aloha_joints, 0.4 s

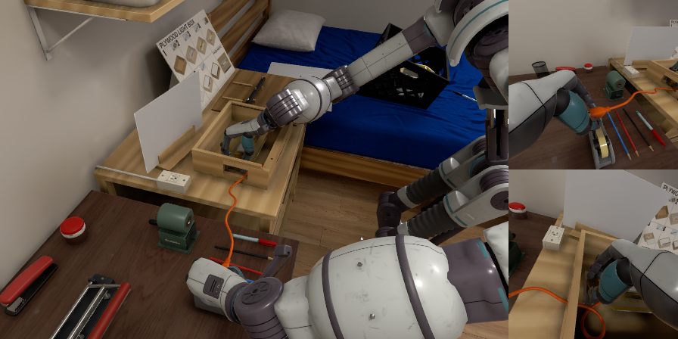R joints 67 3 -68 96 5 -96 89, 661 234 38, 7 20 -98, 96 -30 1, 20, tips 15 39 152, 33 73 154, 11 85 157. L joints 65 97 -76 87 165 -34 -49, 542 664 92, 7 -53 -84, -100 -4 -6, 10, tips 22 -35 153, 24 -75 155, 9 -56 78. Torso joints 477. Base. Camera 380 1038 764, 20 -72 -66, -95 -30 4
[1.143, 1.685, -1.334, 1.527, 2.877, -0.593, -0.864, 0.08, 0.022, -0.035, 0.153, 0.024, -0.075, 0.155, 0.009, -0.056, 0.078, 1.164, 0.061, -1.185, 1.684, 0.088, -1.670, 1.559, 0.17, 0.015, 0.039, 0.152, 0.033, 0.073, 0.154, 0.011, 0.085, 0.157, 0.477, 0.000, 0.000, 0.000]

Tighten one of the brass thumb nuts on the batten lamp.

[1.143, 1.686, -1.334, 1.530, 2.877, -0.593, -0.864, 0.00, 0.025, -0.058, 0.146, 0.028, -0.053, 0.147, 0.009, -0.055, 0.079, 1.172, -0.037, -1.195, 1.585, 0.015, -1.898, 1.837, 0.04, 0.028, 0.068, 0.142, 0.031, 0.061, 0.149, 0.008, 0.061, 0.146, 0.477, 0.000, 0.000, 0.000]
